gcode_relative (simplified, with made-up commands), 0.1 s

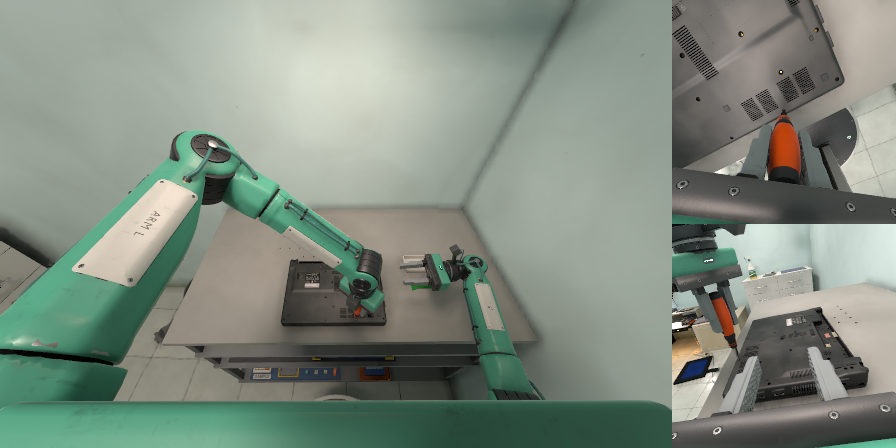R 526 -229 119, 0 99 -12, 100 0 0, 50. L 412 -67 119, 0 0 -100, -63 -77 0, 26. Base. Head 0 46. Camera 135 -2 760, 69 0 -72, 0 -100 0

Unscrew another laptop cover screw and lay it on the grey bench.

T2 G91 G1 X0.1 Y0.1 Z1.0 A0.3 B0.0 C12.9 S0.0
